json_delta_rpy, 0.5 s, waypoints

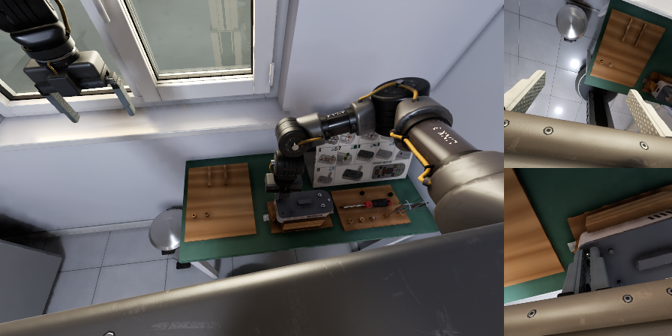R 419 -167 130, 0 0 -100, -14 -99 0, 8. L 532 253 481, 0 0 -100, 0 -100 0, 110. Base. Camera 120 -12 801, 54 -10 -84, -18 -98 0

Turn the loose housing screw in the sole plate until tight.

{"right": {"position": {"x": 0.3, "y": 0.5, "z": -0.2}, "rotation": {"roll": 0.0, "pitch": 0.0, "yaw": -68.5}, "grip": 0.00}, "left": {"position": {"x": -0.3, "y": -0.2, "z": 0.2}}}
